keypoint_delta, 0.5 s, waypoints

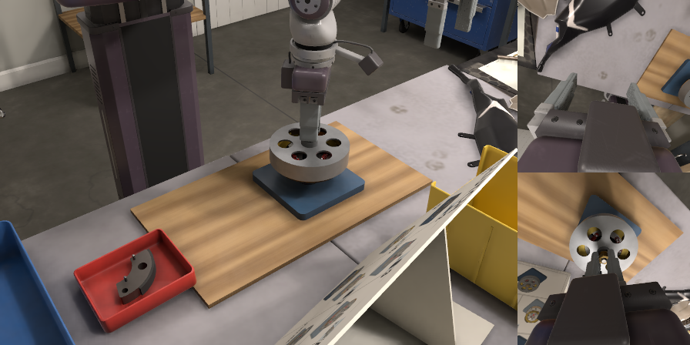R 76 477 746, 0 100 0, 21 0 98, 16. L 346 404 961, 1 100 0, -73 1 -68, 94. Base. Camera 596, -1 60 80, 100 2 0

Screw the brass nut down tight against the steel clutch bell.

R500500499498500486503500516 L500500500 B500500500
